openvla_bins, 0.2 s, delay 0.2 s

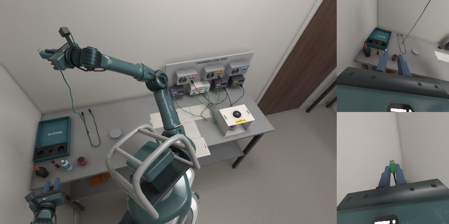R -459 -219 713, -93 -17 32, 33 -74 58, 15. L -508 309 836, -30 -47 83, 95 -23 21, 27. Base. Camera 1139, 3 -61 -79

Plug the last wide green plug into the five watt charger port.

128 128 128 128 128 128 0 128 128 128 128 128 128 62 128 128 128
